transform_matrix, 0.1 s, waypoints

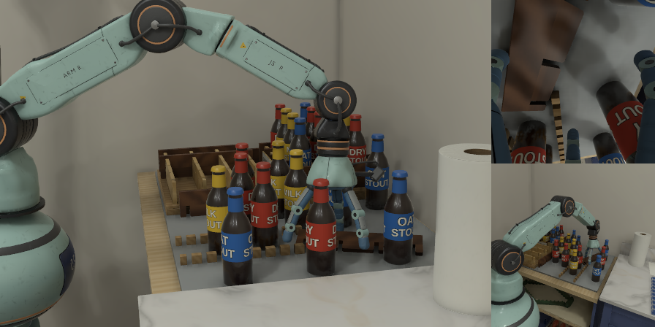R 594 -208 52, -8 -15 -98, -49 -85 17, 142, tips 0 -84 146, 70 41 147, -71 41 147. Base. Camera 225 -1387 511, 17 95 -25, 98 -18 -3
matrix: 0.866 -0.493 -0.080 0.594 -0.500 -0.852 -0.155 -0.208 0.009 0.174 -0.985 0.052; gripper: 0.142; thumb: 0.000 -0.084 0.146; index: 0.070 0.041 0.147; middle: -0.071 0.041 0.147
base: 0.000 0.000 0.000

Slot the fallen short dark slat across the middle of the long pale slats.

matrix: 0.869 -0.489 -0.078 0.590 -0.495 -0.854 -0.157 -0.218 0.010 0.175 -0.984 0.069; gripper: 0.134; thumb: 0.000 -0.076 0.148; index: 0.071 0.041 0.147
